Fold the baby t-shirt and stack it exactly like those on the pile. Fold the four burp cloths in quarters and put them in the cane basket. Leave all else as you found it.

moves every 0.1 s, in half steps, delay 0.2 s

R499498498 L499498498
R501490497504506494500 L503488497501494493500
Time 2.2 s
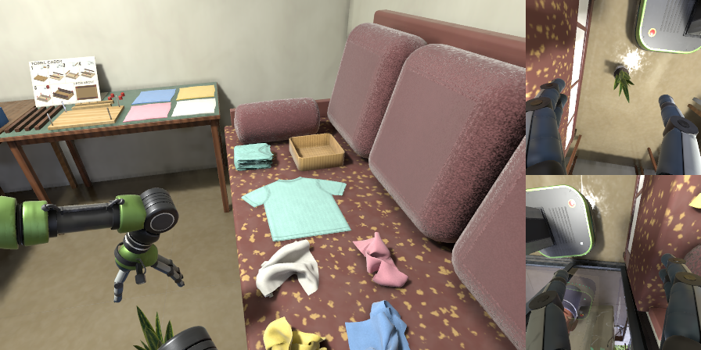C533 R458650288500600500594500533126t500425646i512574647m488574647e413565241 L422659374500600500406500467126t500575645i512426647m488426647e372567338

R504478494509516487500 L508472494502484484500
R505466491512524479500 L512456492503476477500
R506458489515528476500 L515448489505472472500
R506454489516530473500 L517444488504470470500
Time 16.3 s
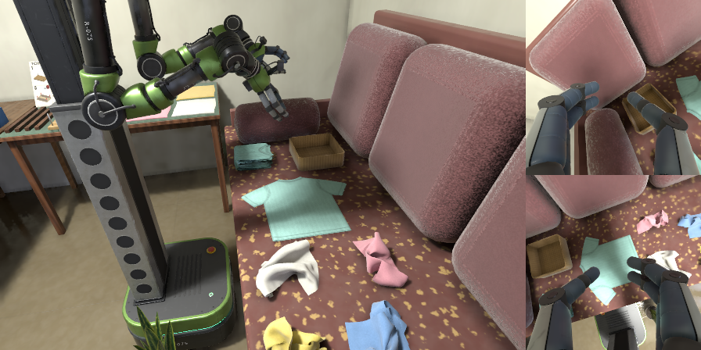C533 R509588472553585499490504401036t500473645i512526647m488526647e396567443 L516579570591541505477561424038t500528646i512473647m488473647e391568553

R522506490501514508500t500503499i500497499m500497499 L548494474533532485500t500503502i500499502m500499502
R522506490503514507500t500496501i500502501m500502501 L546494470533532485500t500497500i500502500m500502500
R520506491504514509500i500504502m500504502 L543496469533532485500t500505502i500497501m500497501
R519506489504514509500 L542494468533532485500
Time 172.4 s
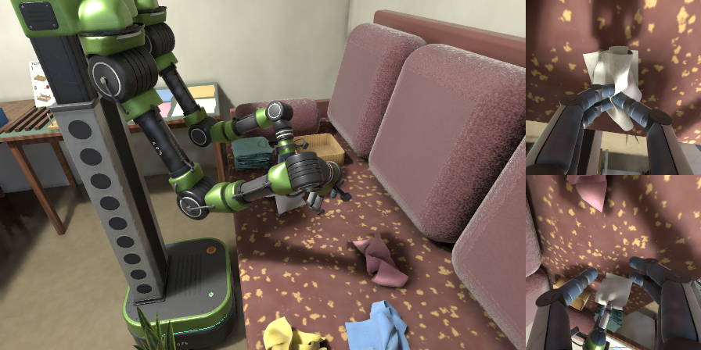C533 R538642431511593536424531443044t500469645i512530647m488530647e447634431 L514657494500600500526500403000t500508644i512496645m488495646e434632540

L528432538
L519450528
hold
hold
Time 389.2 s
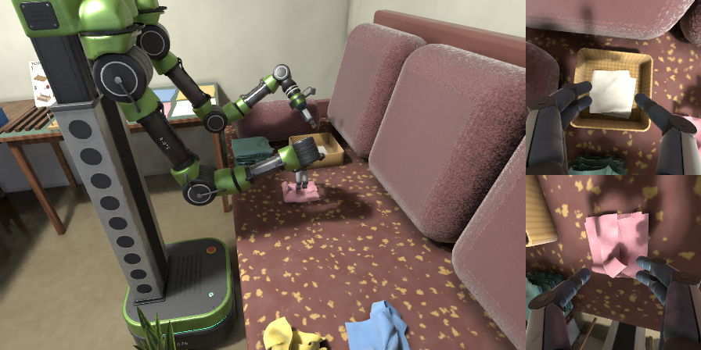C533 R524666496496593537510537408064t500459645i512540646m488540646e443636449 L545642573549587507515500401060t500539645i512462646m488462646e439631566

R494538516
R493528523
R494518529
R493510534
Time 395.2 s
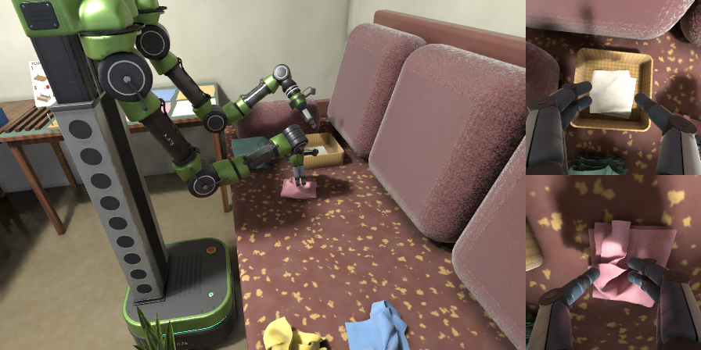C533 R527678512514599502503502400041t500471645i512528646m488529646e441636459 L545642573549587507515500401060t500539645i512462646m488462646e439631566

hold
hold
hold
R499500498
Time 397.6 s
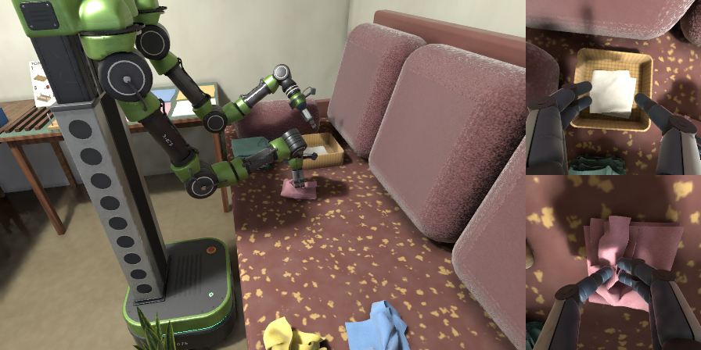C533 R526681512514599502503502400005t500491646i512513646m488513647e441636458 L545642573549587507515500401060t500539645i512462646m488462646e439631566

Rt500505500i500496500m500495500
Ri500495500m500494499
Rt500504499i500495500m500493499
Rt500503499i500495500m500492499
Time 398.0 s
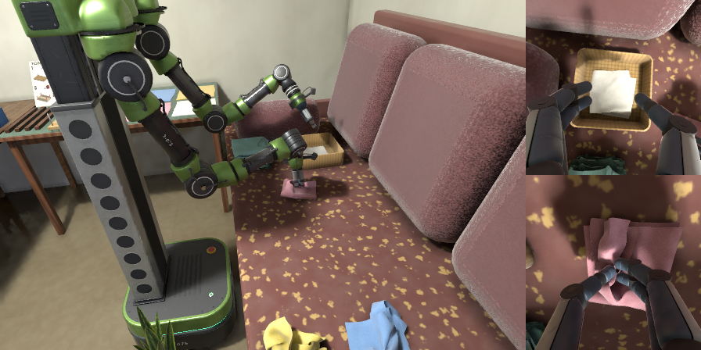C533 R526681512514599502503502400000t500495647i512509647m488511648e441636458 L545642573549587507515500401060t500539645i512462646m488462646e439631566

Ri500494500m500497499
Ri500493499
Rt500514494i500492496m500488495
Rt500523487i500486492m500480491
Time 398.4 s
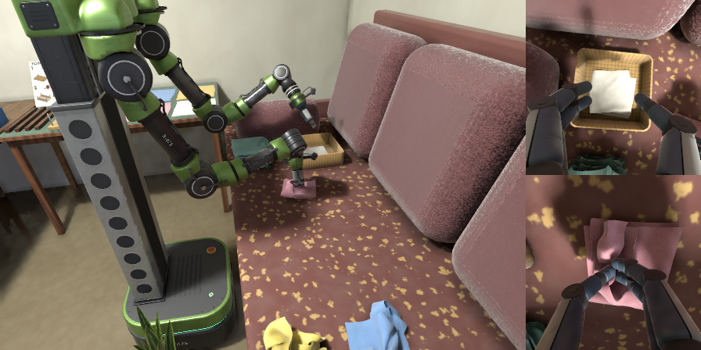C533 R526681512514599502503502400000t500494647i512506648m488509649e441636458 L545642573549587507515500401060t500539645i512462646m488462646e439631566

Rt500529481i500480488m500474487
hold
R499500498i500483490
hold
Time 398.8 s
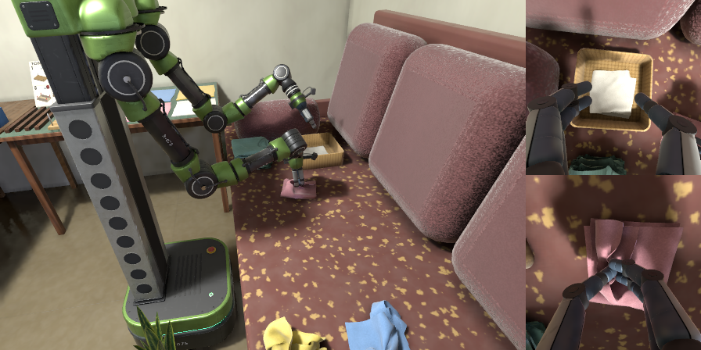C533 R526681512514599502503502400000t500497646i512502646m488509648e441636458 L545642573549587507515500401060t500539645i512462646m488462646e439631566

R499502498
hold
hold
hold
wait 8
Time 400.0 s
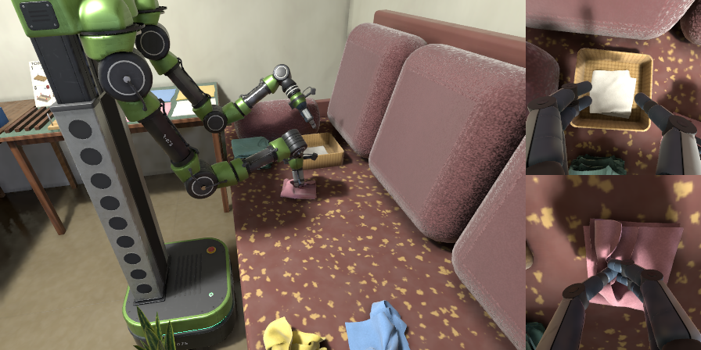C533 R526681512514599502503502400000t500497646i512501645m488509648e441636458 L545642573549587507515500401060t500539645i512462646m488462646e439631566

hold
hold
R498492496
R498482495
R497474493
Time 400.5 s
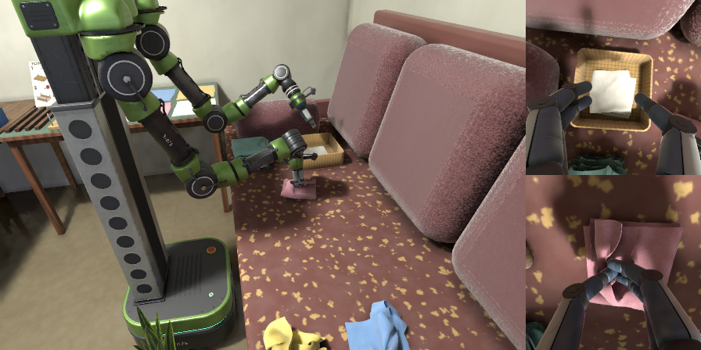C533 R526681512514599502503502400000t500498646i512501645m488509648e441636458 L545642573549587507515500401060t500539645i512462646m488462646e439631566

R499470492
R498466481
R498462470
R496460462
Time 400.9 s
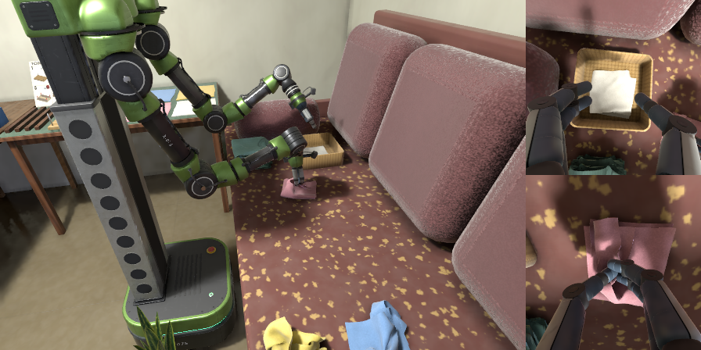C533 R526677511514599502503502400000t500498645i512501645m488510648e441636458 L545642573549587507515500401060t500539645i512462646m488462646e439631566

R495462460
R496472471
hold
R499492494
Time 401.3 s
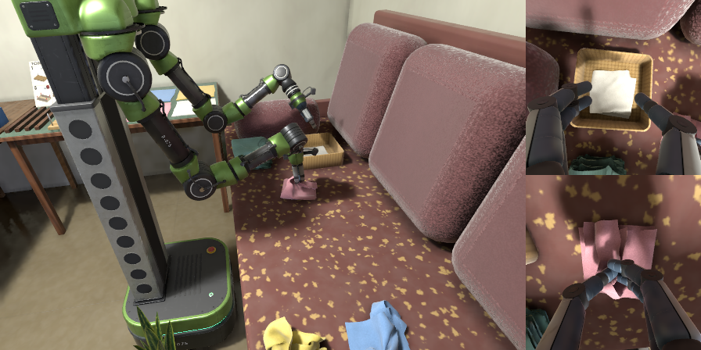C533 R526671505514599503503502400000t500498645i512501645m488510648e440637456 L545642573549587507515500401060t500539645i512462646m488462646e439631566

hold
hold
hold
R496484486
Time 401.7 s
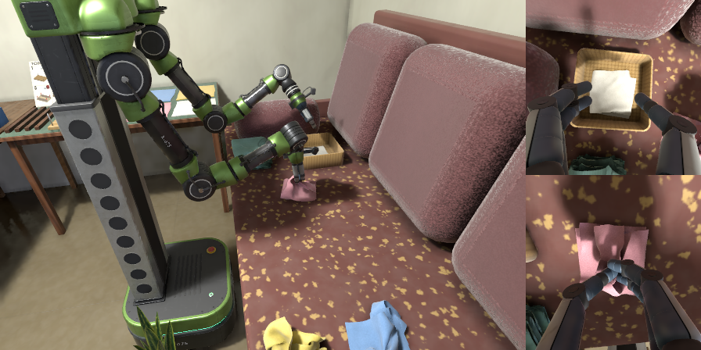C533 R526670504514599503503502400000t500498645i512501645m488510648e440637456 L545642573549587507515500401060t500539645i512462646m488462646e439631566

R495468474
R495456465
R495452460
R495456456
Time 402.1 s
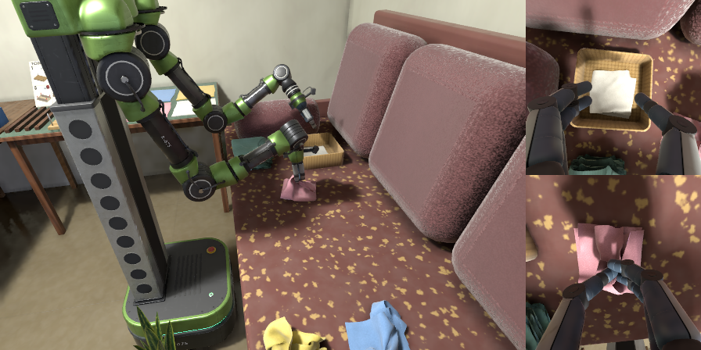C533 R525666501514599503503502400000t500498645i512501645m488510648e440637455 L545642573549587507515500401060t500539645i512462646m488462646e439631566

R495462454498500501500
R494468452
R493472455
R496480467
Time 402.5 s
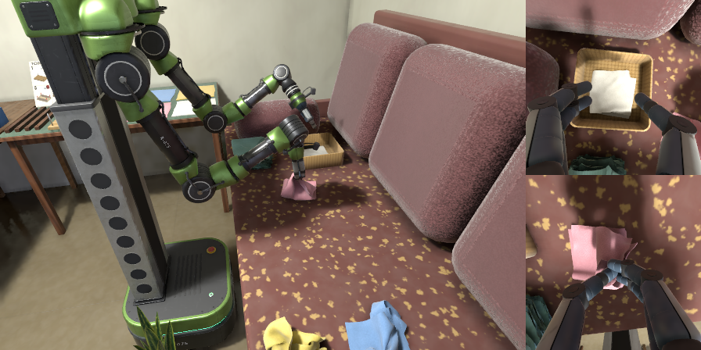C533 R525661495514599502503502400000t500498645i512501645m488510648e440637454 L545642573549587507515500401060t500539645i512462646m488462646e439631566

hold
R499496492
hold
hold
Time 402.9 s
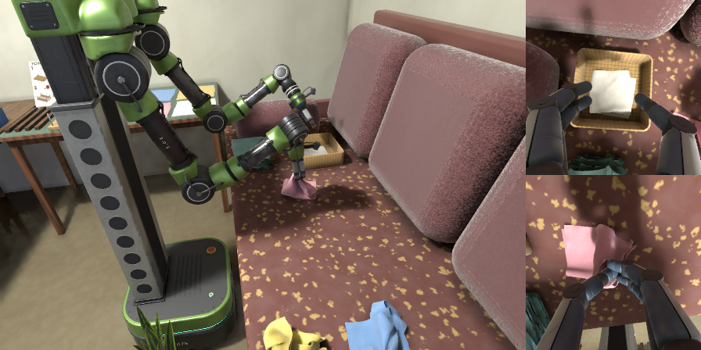C533 R525658490513599502503502400000t500498645i512501645m488510648e440637452 L545642573549587507515500401060t500539645i512462646m488462646e439631566

hold
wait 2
R498498496
R497502479
R497504460
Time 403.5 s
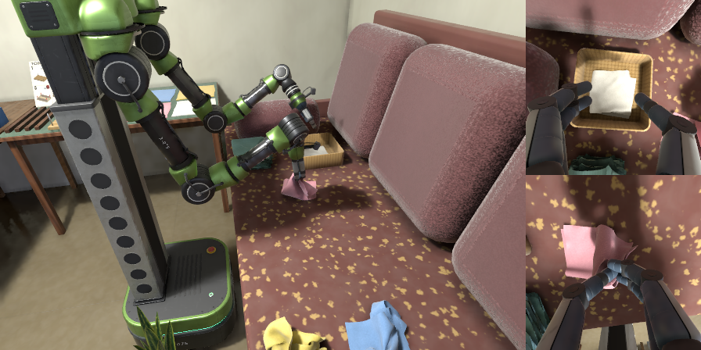C533 R524658490513599502503501400000t500498645i512501645m488510648e440637452 L545642573549587507515500401060t500539645i512462646m488462646e439631566

R498508446
R497508440
R498508437
R497510435
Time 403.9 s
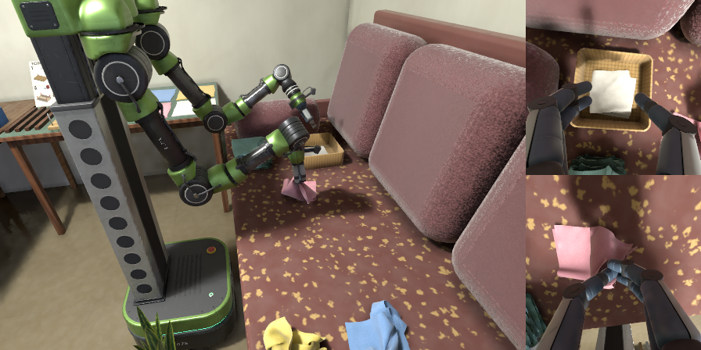C533 R524659483513599502503502400000t500498645i512501645m488510648e439638450 L545642573549587507515500401060t500539645i512462646m488462646e439631566

R497516435
R496522438
R496526438
R496528438
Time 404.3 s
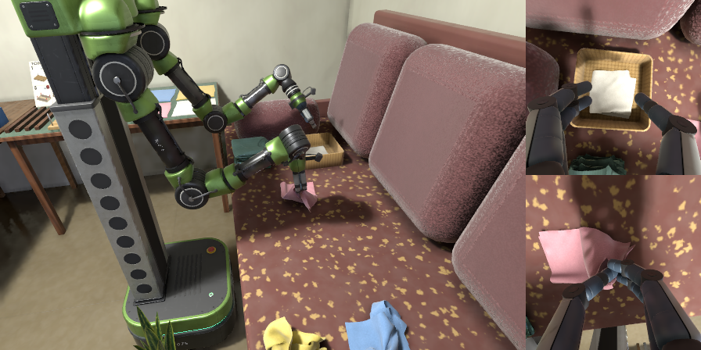C533 R524661472513599502503502400000t500498645i512501645m488510648e437638447 L545642573549587507515500401060t500539645i512462646m488462646e439631566

R497530435
R497528440
R498520457
R498510477
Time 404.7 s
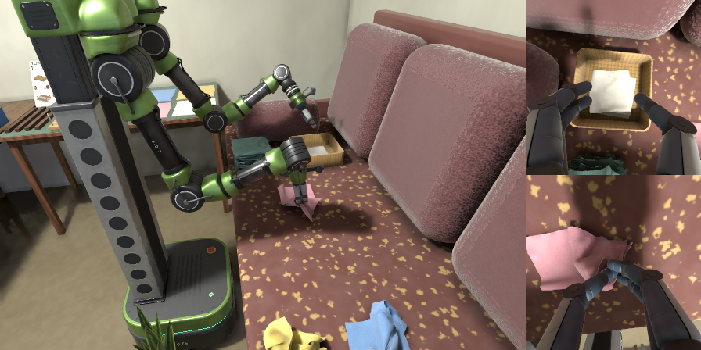C533 R524666462513599502503502400000t500498645i512501645m488510648e435639445 L545642573549587507515500401060t500539645i512462646m488462646e439631566

hold
hold
hold
R500506489498496496500
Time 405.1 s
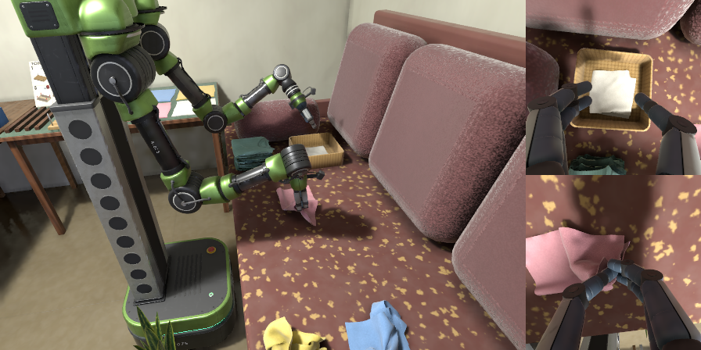C533 R524668459513599502503502400000t500498645i512501645m488510648e434639444 L545642573549587507515500401060t500539645i512462646m488462646e439631566

R501514478499494494500
R500520467500492491500
R501522464500490491500
R501522462500490491500
R500522465499490492500
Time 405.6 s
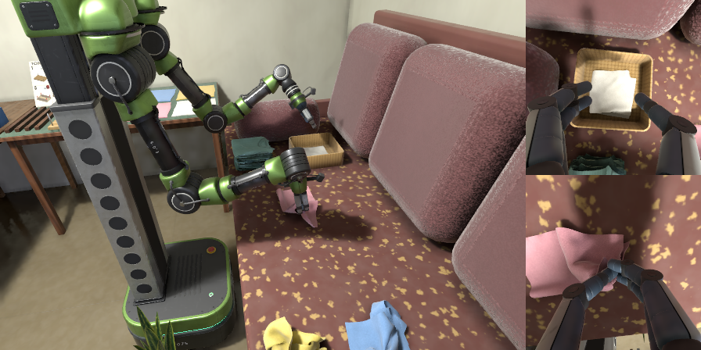C533 R524670456517599502507501400000t500498645i512501645m488510648e433639443 L545642573549587507515500401060t500539645i512462646m488462646e439631566

R500522467
R501522473
R502522475
R503522477
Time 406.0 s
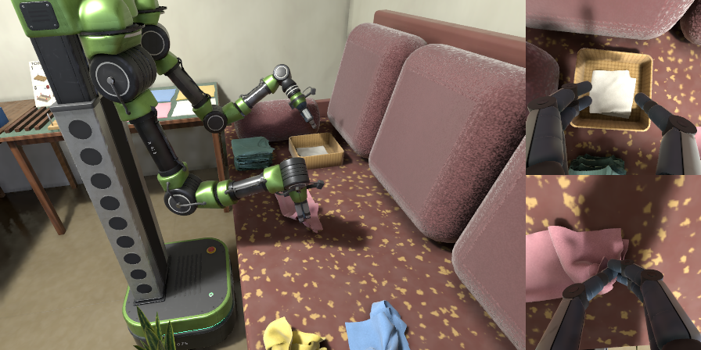C533 R525674450520598503512501401000t500498645i512501645m488510648e432639442 L545642573549587507515500401060t500539645i512462646m488462646e439631566

R503522477
R503522477
R503520477
R501518478
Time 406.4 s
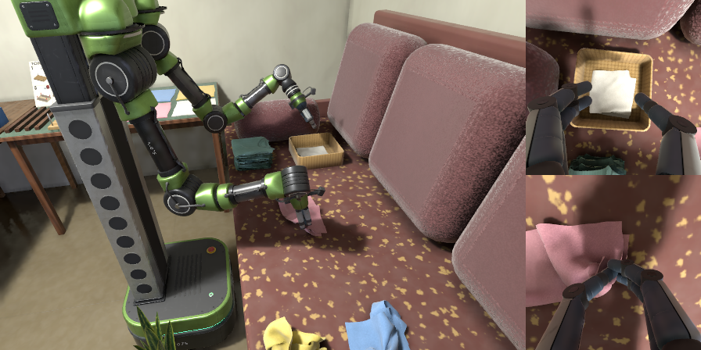C533 R525678447520598503512500401000t500498645i512501645m488510648e432639442 L545642573549587507515500401060t500539645i512462646m488462646e439631566

R501514478
R502512479
R500508485
hold
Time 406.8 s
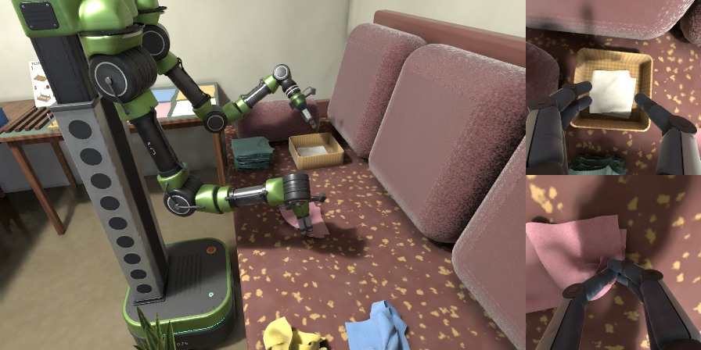C533 R526681443520598503512500401000t500498645i512501645m488510648e433639441 L545642573549587508515500401060t500539645i512462646m488462646e439631566

hold
R500500500
R500500500
hold
hold
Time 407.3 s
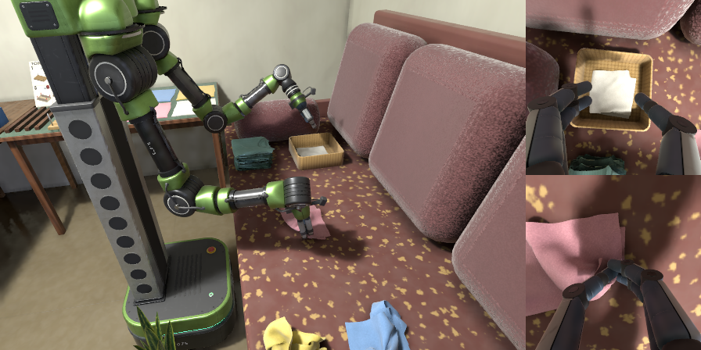C533 R526682441520598503512500401000t500498645i512501645m488510648e433639441 L545642573549587508515500401060t500539645i512462646m488462646e439631566

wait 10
R497498499t500523485i500486492m500476488
R499496498t500507493i500499497m500490493
Rt500485499i500518501m500509498
R499494498t500480501i500524502m500518499
R499494498t500472502m500521500
R499492498t500483501i500514501m500513500
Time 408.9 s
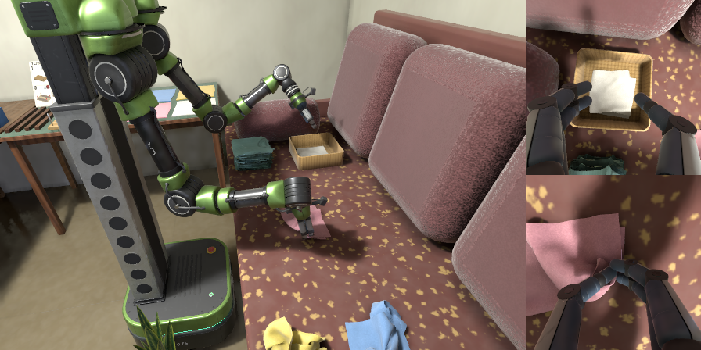C533 R526681441520598503512500401010t500487644i512514646m488516646e433639441 L545642573549587508515500401060t500539645i512462646m488462646e439631566

R498484496t500492500i500507500m500505500
R497474497
R496466495
R493462499m500499500
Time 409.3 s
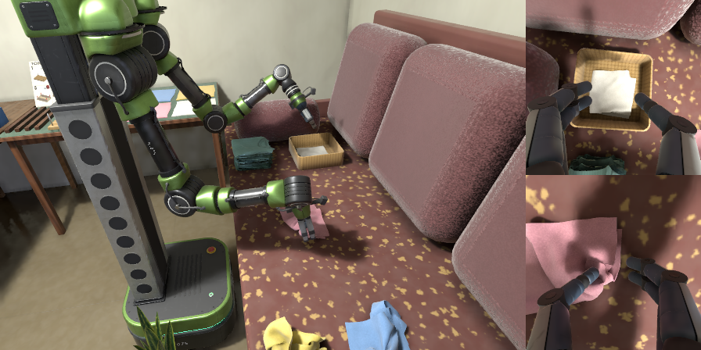C533 R526679441520598503512500401040t500471645i512527647m488529646e433639440 L545642573549587508515500401060t500539645i512462646m488462646e439631566

R490456511502498495500
R486450526502496490500
R480446538502496486500
R478444543502496484500
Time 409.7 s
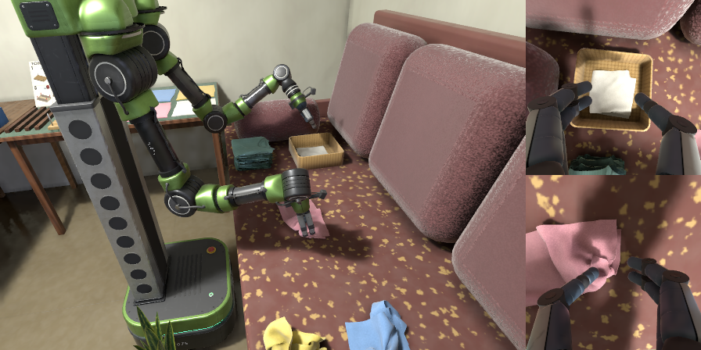C533 R525674441522598503512501401040t500471645i512528647m488528646e433639440 L545642573549587508515500401060t500539645i512462646m488462646e439631566

R477442546502496484500
R480446542502496484500
R485460531
R490478518
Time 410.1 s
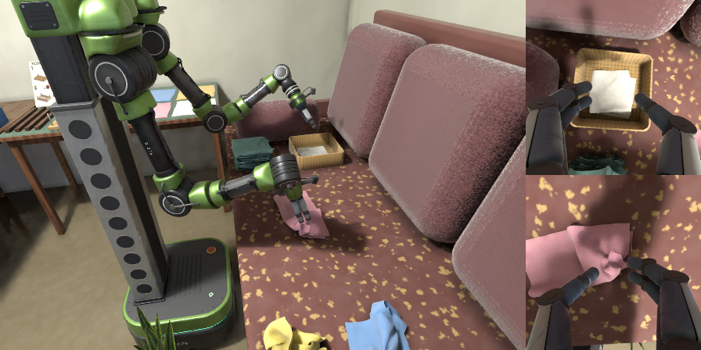C533 R522665448530595504514500401040t500471645i512528647m488528646e428640442 L545642573549587508515500401060t500539645i512462646m488462646e439631566

hold
hold
hold
R495500504499498498500t500499500i500501500m500501500 L495500460499500507500t500496500i500504500m500504500
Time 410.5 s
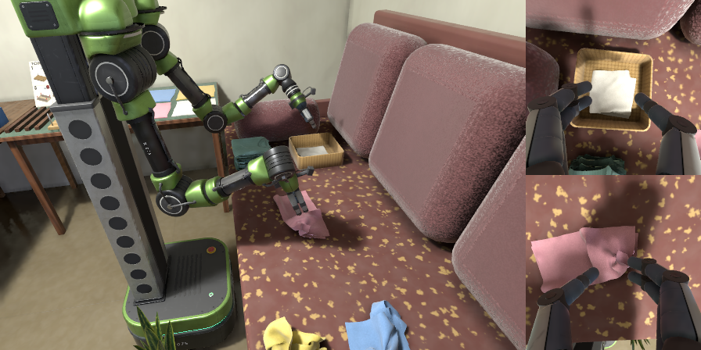C533 R521661451533594505515500401040t500471645i512528647m488528646e426641443 L545642573549587508515500401060t500539645i512462646m488462646e439630566

R493502510497496499500 L493504422497498512500t500495500i500505500m500505500
R491502513496496500500 L492506390497498517500t500495500m500505500
R491504513496494502500 L491506379497498519500t500495500i500505500m500505500
R488504512496494502500 L492506376497498519500t500495500i500505500m500505500
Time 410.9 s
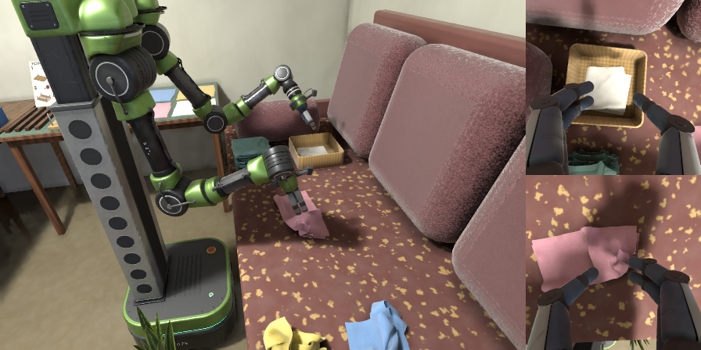C533 R520661453534594504517499401041t500470645i512528647m488529646e425641443 L544643563544589507516500401052t500535645i512466646m488466647e440630563

R489504514496494502500 L492508376496498520500i500503500m500503500
R489502514496494500500 L490508377495498518500t500489498i500508499m500508499
R490502516496494500500 L490508375495500518500t500497500i500502500m500502500
R489502514496494500500 L490508375496500520500t500502500i500500501m500499500
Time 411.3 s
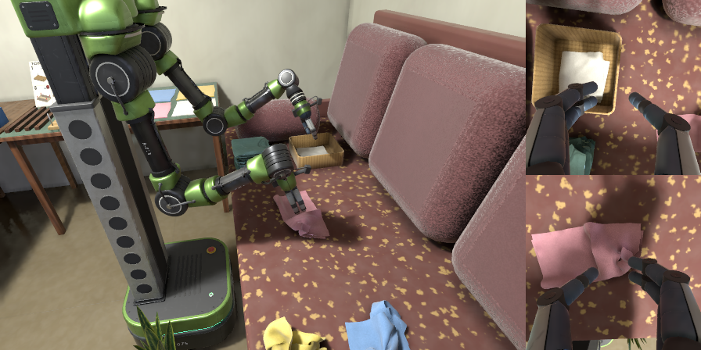C533 R519662455533594503520497402041t500470645i512529647m488529646e424641444 L543644543535594506517500401040t500528645i512471646m488471646e443629556

R489504514496494500500 L490506375496500520500t500505501i500498501m500498501
R487504515496494502500 L490506377496498520500
R487504515496494502500 L490508377495498518500i500499500
R487502515496494502500 L490506377495498518500
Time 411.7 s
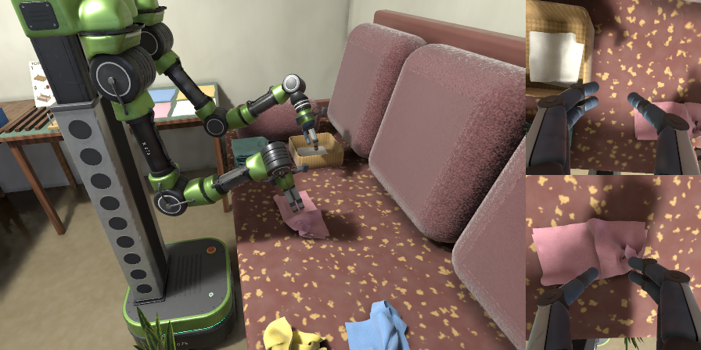C533 R517663457532595502523494403041t500470645i512529647m488529646e423641445 L541646523524597504517500402041t500530645i512472647m488471647e446627548

R489502514496496500500 L489512380496498520500
R490508516 L487526385496498521500
R490514516 L485546395498496525500
R490518516500498500500 L481562401499496527500
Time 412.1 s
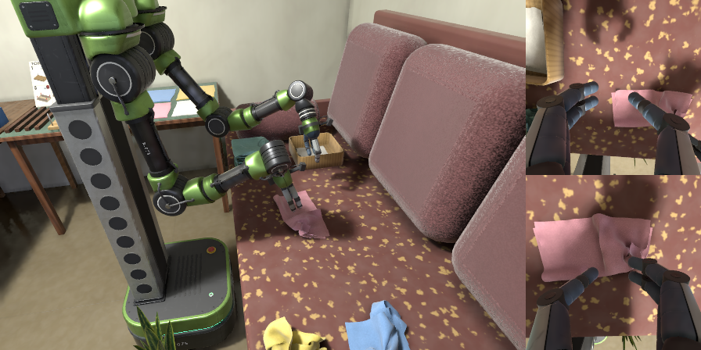C533 R516664459532595501526492404041t500470645i512529647m488529646e422641445 L540648503513599502519500402042t500530646i512471647m488471647e451623540

R490520516 L481568405498496529500
R490520516 L479570406498496529500
R490520516 L479570406498496529500
R490520516 L479570406497496528500
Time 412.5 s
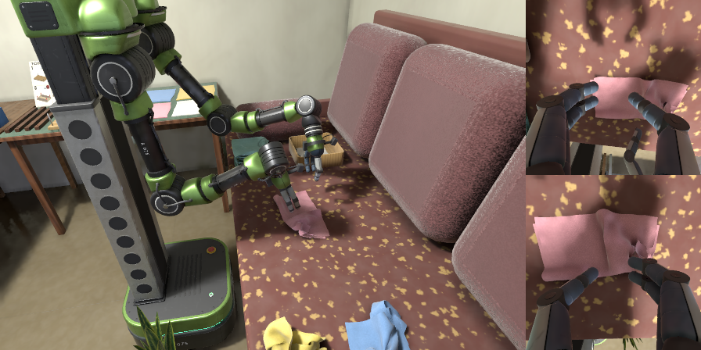C533 R514667462532595501527492404041t500470645i512529647m488529646e420641445 L537659487496600502521503402042t500530646i512471647m488471647e455618533

R489522514 L482568412497496528500
R492528510 L485560437
R494534507 L490552467
R495538504 L493546490499498503500
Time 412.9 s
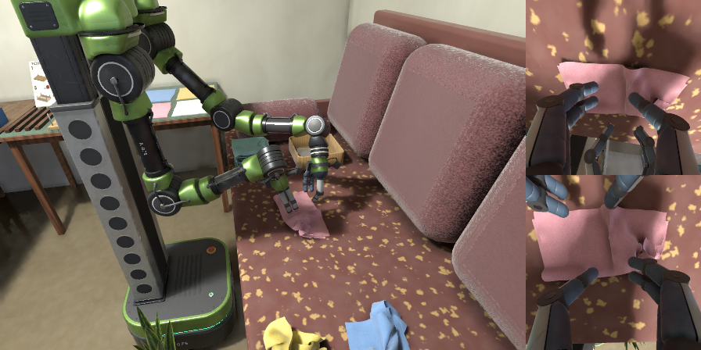C533 R513670463532595501527492404041t500470645i512529647m488529646e418641445 L534669474482598501522505403042t500530646i512471647m488471647e460611527

R497538503 L497540499
R496528502 L498528501
R498516501
hold
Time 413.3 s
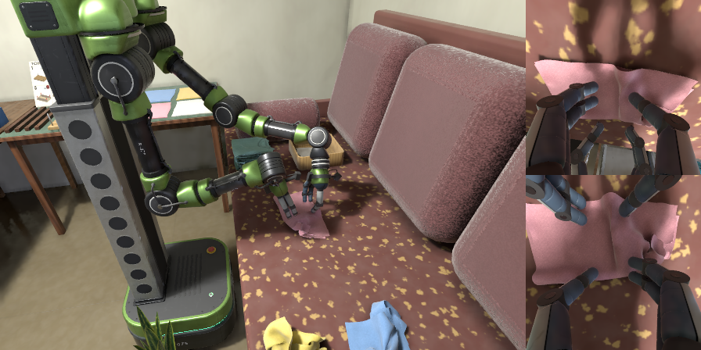C533 R513677464532595501527492404041t500470645i512529647m488529646e415642445 L533677471479598501523506403042t500530646i512471647m488471647e463606524

hold
L497498503
hold
hold
hold
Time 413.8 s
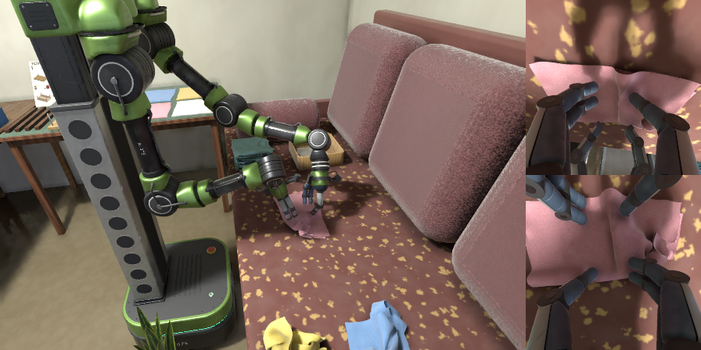C533 R513678464532595501527492404041t500470645i512529647m488529646e415642445 L533678471480598501523505403042t500530646i512471647m488471647e463605524

hold
R499498503
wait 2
R501514502 L499512503
R504528500 L501526502
R504528500 L500528500
R503520501 L500520500
